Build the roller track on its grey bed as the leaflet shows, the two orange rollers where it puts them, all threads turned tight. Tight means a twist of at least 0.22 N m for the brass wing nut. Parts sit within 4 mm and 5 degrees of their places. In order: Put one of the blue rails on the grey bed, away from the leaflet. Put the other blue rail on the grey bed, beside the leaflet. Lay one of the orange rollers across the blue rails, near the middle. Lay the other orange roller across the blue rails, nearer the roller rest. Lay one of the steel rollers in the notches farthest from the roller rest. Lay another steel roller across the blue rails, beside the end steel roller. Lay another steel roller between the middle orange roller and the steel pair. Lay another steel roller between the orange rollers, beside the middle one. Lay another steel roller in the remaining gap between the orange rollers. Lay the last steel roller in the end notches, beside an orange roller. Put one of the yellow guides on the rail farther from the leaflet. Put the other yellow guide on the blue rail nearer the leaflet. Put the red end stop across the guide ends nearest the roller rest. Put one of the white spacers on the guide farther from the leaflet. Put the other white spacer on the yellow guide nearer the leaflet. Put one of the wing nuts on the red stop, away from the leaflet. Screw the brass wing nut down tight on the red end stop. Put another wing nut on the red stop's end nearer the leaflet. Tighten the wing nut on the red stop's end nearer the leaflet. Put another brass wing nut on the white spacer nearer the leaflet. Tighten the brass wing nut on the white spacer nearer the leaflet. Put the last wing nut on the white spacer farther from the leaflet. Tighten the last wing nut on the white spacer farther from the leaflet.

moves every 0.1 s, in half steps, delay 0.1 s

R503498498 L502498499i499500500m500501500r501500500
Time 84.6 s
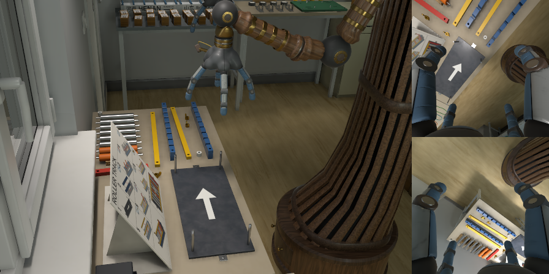C531 R517655737500600500506500400195t500390679i609500679m500609679r391500679e599602801 L517669594500600500494500600195t500610679i610500679m500390679r390500679e615632611

R504498512e499488511 L502498509500506500500t500494500i494500500m500506500r506500500
R507498532e503472533 L500500526500514500500t500488500i488500500m500512500r512500500
R513500563e521468547 L499500548500526500500t500489500i489500500m500511500r512500500
R520504591e543480550 L498498570500538500500t500491500i489500500m500511500r511500500
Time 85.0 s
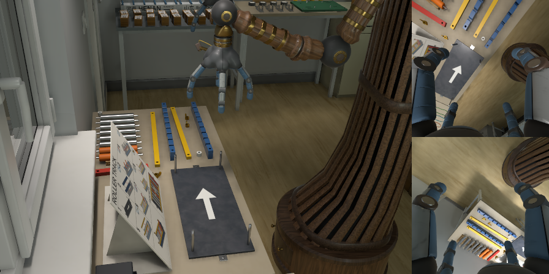C531 R518655742500600500506500400195t500390679i609500679m500609679r391500679e599600804 L517669598500600500501500600181t500601679i600500679m500400679r400500679e615632612

R527510610 L500496588500546500500t500494500i489500500m500511500r511500500
R536520619 L501498600500552500500t500495500i489500500m500511500r511500500
R540530618 L503498596501552502500t500494500i489500500m500511500r511500500
R544540613 L506500584501546502500t500493500i489500500m500511500r511500500
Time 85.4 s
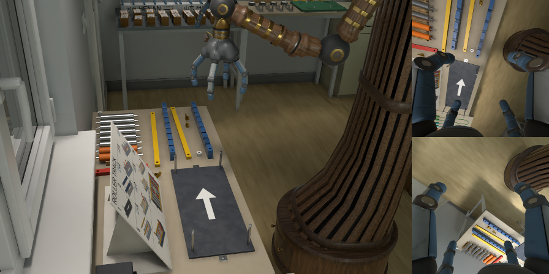C531 R525660770500600499506499400195t500390679i609500679m500609679r391500679e618598817 L516669621500600499541501591157t500591679i585500679m500415679r415500679e615633616

R549552603 L509500564502536499500t500492500i489500500m500511500r511500500
R553562598e576502520 L507500542502524499500t500492500i489500500m500511500r511500500
R554570593e571504514 L504500522503514500500t500491500i488500500m500512500r512500500
R555578584e565508506 L503500508t500491500i488500500m500512500r512500500
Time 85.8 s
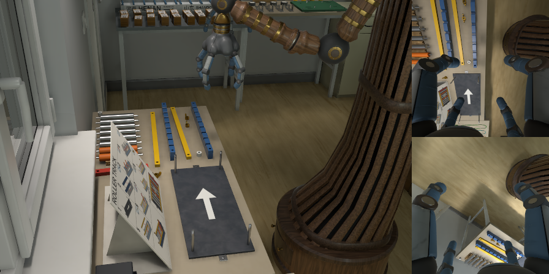C531 R535674792500600499506499400195t500390679i609500679m500609679r391500679e636599822 L517669631500600500559500581133t500581679i572500679m500428679r428500679e615632618

R556586576 Lt500491500i488500500m500512500r512500500
R555590571 Lt500491500i488500500m500512500r512500500
R556596566 L503498498500500500500t500489500i488500500m500512500r512500500
R554598560 Lt500488500i487500500m500512500r512500500
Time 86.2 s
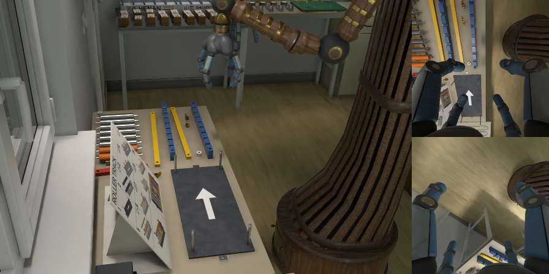C531 R547695808500600499506499400195t500390679i609500679m500609679r391500679e649602821 L517669631500600500559500581106t500568679i557500679m500443679r443500679e615632618

R553602555 Lt500488500i487500500m500513500r513500500
R551606549 Lt500487500i487500500m500513500r513500500
R549600543 Lt500487500i487500500m500513500r513500500
R544590537 Lt500487500i487500500m500513500r513500500
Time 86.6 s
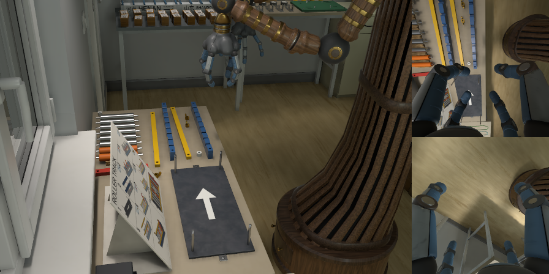C531 R556715819501600499506499400195t500390679i609500679m500609679r391500679e653606818 L517669632500600500559500581078t500554679i544500679m500456679r456500679e615632618

R535572526 Lt500487500i494500500m500506500r506500500
R525550519 Lt500487499i495500499m500506499r505500499
R515526509 Lt500498499i496500499m500504499r504500499
Lt500493496i485500494m500515494r515500494
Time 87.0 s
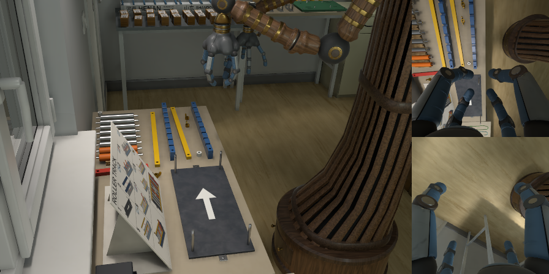C531 R563730825500600499506499400195t500390679i609500679m500609679r391500679e654609814 L517669631500600500559500581052t500538679i534500679m500466679r465500679e615632618

Lt500497500i499500500m500501500r501500500
Lt500498501
R502498499 Lt500500502
Lt500499499i498500499m500502499r502500499
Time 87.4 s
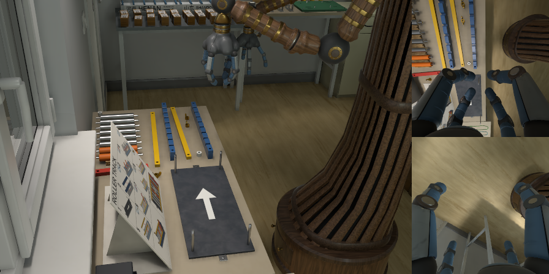C531 R563730825500600500506500400195t500390679i609500679m500609679r391500679e655610813 L517669631500600500559500581047t500535678i531500678m500469678r469500678e615632618

Lt500491496i486500494m500514494r514500494
L503498498t500498501i501500501m500499501r499500501
L505498496t500498500i498500499m500502499r502500499
Lt500503502i509500503m500491503r491500503
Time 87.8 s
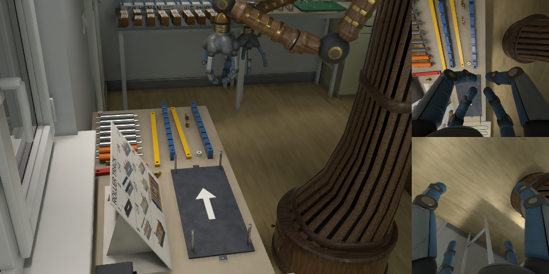C531 R563730825500600500506500400195t500390679i609500679m500609679r391500679e654610813 L517669631500600500559500581037t500531678i526500677m500474677r474500677e615632618

Lr495500502
Li505500502m500495502r495500502
hold
L501498502
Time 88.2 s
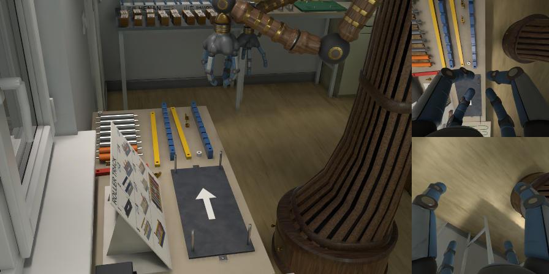C531 R563730825500600500506500400195t500390679i609500679m500609679r391500679e654610813 L518669631500600500559500581045t500533678i532500679m500468679r468500679e616632618

L499498506500504500500
L498496514500508503500
L497494522500510503500
L498492530500512503500
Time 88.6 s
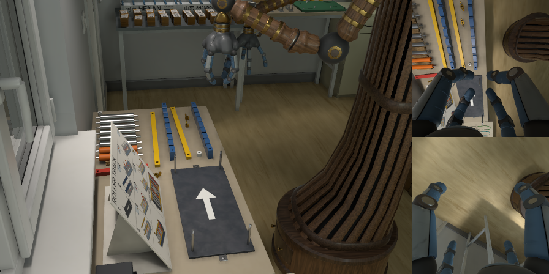C531 R563730825500600500506500400195t500390679i609500679m500609679r391500679e654610813 L517669634499600500562501578046t500533678i533500679m500467679r468500679e615632618

L496492538499516506500e492496499
L495492546500520507500e490496497
L496492554499524506500e488496501
L498490562499528506500e486494505
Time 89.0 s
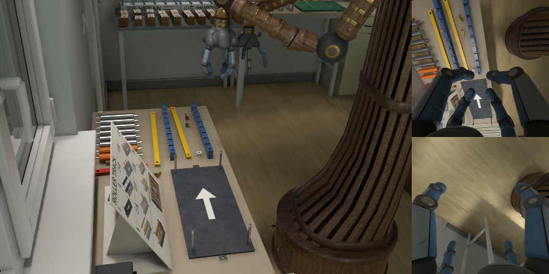C531 R563730825500600500506500400195t500390679i609500679m500609679r391500679e655610813 L515667645495600499574504567046t500533678i533500679m500467679r467500679e614632619

L500490568500530507500e488494507
L505492575500532507500e489494506
L508492582499534508500e488494504
L513492586499538508500e486494505
